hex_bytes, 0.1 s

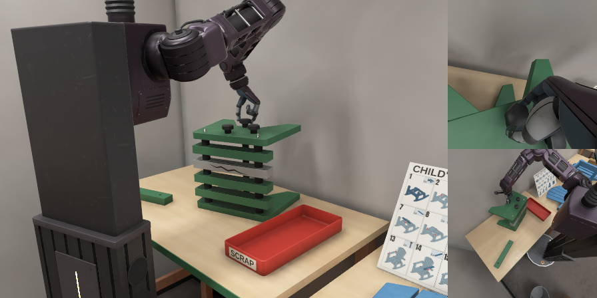R 66 243 1299, -26 96 -3, 96 26 10, 19, tips 14 17 105, 13 61 105, 5 36 60, -8 34 54, -18 33 49. Base. Camera 1290, -1 26 97, 100 4 0

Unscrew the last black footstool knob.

7FB7FC80280874754BF407F78177FD8007E57FE8008007F08008007ED8018007EE800800800
